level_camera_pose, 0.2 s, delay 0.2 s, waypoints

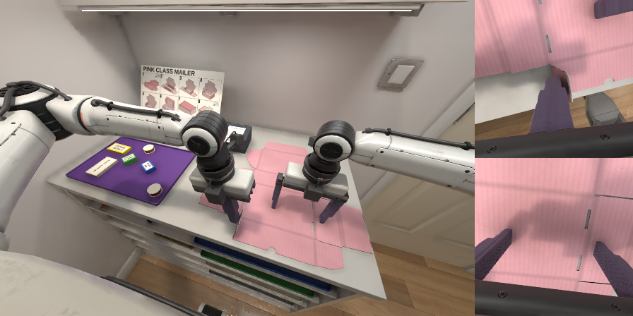R 179 436 238, 0 100 0, 94 0 -33, 127. L -9 402 202, 16 98 -6, 93 -17 -34, 0. Base. Head 17 43. Camera 451, 0 68 73, 100 0 0
R545609309500600500594500467127 L498601300516598494593483466000 B500500500 E500500

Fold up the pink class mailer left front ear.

R545611309500600500594500466128 L503607299519598493592480467000
